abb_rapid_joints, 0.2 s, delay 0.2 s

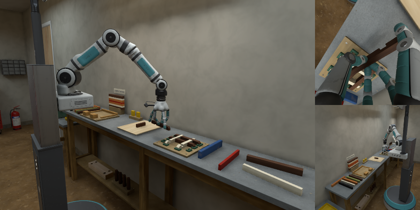R joints 36 43 95 0 42 -30, 520 -335 120, 0 0 -100, 100 -10 0, 9, tips 0 -13 145, 89 -29 145, 7 10 145, -6 10 145, -89 -29 145. Torso joints 816. Base. Camera -272 -1279 484, 62 76 -19, 78 -63 1
MoveAbsJ [36.2,42.8,95.0,0.1,42.4,-30.5], vmax, fine, tool0;
g_MoveTo 9.4;
Set_thumb [0.0,-13.2,145.1];
Set_index [89.4,-28.8,145.1];
Set_middle [7.2,10.3,145.2];
Set_ring [-6.5,10.4,144.6];
Set_little [-89.2,-28.6,145.3];
Set_torso [815.8];
Set_base [0.0,0.0,0.0];

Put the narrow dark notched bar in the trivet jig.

MoveAbsJ [44.4,53.1,77.8,0.1,48.9,-48.7], vmax, fine, tool0;
g_MoveTo 0.0;
Set_thumb [0.0,9.3,129.4];
Set_index [89.6,-29.3,145.0];
Set_middle [2.1,-8.6,133.3];
Set_ring [-1.4,-9.4,131.6];
Set_little [-88.9,-28.5,145.4];
Set_base [0.1,0.2,0.0];
